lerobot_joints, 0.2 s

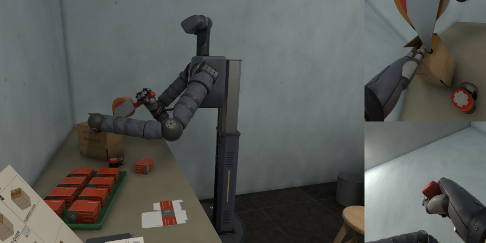R joints 45 0 -93 99 -94 -60 144, 367 252 1159, 43 89 16, 23 -28 93, 0, tips 20 60 107, 20 40 77, 4 26 75, -8 27 74, -19 25 73. L joints 35 40 -28 77 103 -70 -71, 566 205 933, 10 -38 -92, -22 89 -40, 29, tips 56 -104 74, 26 -143 97, 4 -153 102, -18 -145 98, -40 -122 85. Torso joints 752. Base. Camera 254 1364 1320, -7 -97 -25, -100 7 1
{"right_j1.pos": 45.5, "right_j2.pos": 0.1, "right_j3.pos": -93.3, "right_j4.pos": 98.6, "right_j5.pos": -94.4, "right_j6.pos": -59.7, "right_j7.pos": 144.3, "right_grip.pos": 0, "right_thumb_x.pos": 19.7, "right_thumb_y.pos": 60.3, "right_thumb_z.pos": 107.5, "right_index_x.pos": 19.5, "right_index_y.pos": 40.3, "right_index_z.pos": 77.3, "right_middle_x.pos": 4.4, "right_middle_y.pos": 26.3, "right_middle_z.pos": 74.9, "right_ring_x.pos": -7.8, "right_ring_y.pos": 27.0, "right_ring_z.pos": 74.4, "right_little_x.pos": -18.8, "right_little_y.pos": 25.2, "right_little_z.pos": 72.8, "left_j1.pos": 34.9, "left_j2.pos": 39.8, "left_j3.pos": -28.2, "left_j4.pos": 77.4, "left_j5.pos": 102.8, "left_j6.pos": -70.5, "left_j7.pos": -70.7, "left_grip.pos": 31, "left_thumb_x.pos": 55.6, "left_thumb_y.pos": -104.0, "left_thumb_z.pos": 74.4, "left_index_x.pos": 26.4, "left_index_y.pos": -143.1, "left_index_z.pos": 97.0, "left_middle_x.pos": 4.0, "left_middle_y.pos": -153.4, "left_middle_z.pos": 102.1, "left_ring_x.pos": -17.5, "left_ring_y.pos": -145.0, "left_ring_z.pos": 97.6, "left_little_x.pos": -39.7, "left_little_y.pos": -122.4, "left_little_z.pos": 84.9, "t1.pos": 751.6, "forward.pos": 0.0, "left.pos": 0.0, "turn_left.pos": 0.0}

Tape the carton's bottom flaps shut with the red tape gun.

{"right_j1.pos": 47.8, "right_j2.pos": 1.0, "right_j3.pos": -94.4, "right_j4.pos": 97.7, "right_j5.pos": -97.1, "right_j6.pos": -58.8, "right_j7.pos": 145.1, "right_grip.pos": 0, "right_thumb_x.pos": 19.0, "right_thumb_y.pos": 77.2, "right_thumb_z.pos": 94.6, "right_index_x.pos": 19.5, "right_index_y.pos": 36.0, "right_index_z.pos": 71.2, "right_middle_x.pos": 4.0, "right_middle_y.pos": 26.0, "right_middle_z.pos": 67.6, "right_ring_x.pos": -7.8, "right_ring_y.pos": 28.1, "right_ring_z.pos": 70.6, "right_little_x.pos": -17.8, "right_little_y.pos": 25.1, "right_little_z.pos": 68.4, "left_j1.pos": 35.3, "left_j2.pos": 39.7, "left_j3.pos": -29.0, "left_j4.pos": 77.1, "left_j5.pos": 101.7, "left_j6.pos": -70.6, "left_j7.pos": -70.1, "left_grip.pos": 15, "left_thumb_x.pos": 55.3, "left_thumb_y.pos": -104.1, "left_thumb_z.pos": 74.5, "left_index_x.pos": 25.9, "left_index_y.pos": -139.7, "left_index_z.pos": 101.1, "left_middle_x.pos": 4.0, "left_middle_y.pos": -146.2, "left_middle_z.pos": 109.7, "left_ring_x.pos": -16.6, "left_ring_y.pos": -145.2, "left_ring_z.pos": 97.4, "left_little_x.pos": -39.8, "left_little_y.pos": -122.5, "left_little_z.pos": 85.3, "t1.pos": 751.5, "forward.pos": 0.0, "left.pos": 0.0, "turn_left.pos": 0.0}
